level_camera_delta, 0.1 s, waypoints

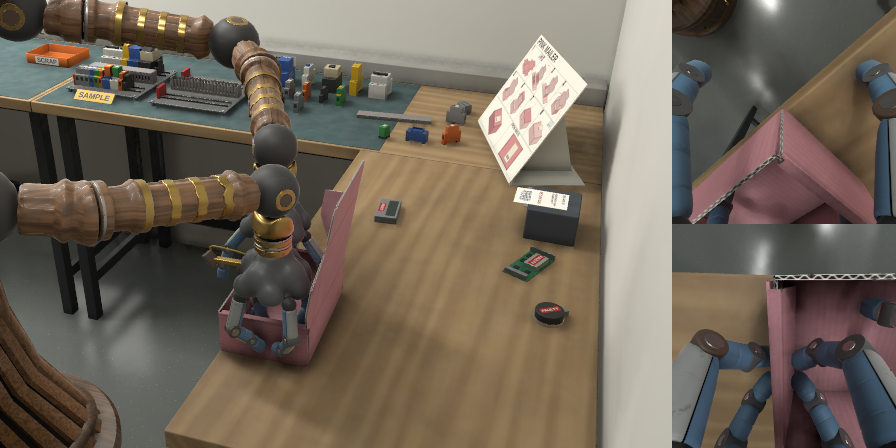R -85 822 1061, -1 100 -3, 87 2 49, 26, tips 0 -25 171, 22 2 170, 3 21 170, -20 -2 170. L -95 839 1274, 0 100 0, 25 0 97, 195, tips 0 110 179, 110 0 179, 0 -109 179, -110 0 179. Base. Camera 1707, 1 49 87, 100 -2 0

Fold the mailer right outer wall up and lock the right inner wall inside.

R501499500500500500481t500506499i489498496m497489496r510502496 L499507503505500502490i500500500m499510503r505499502 B500500500
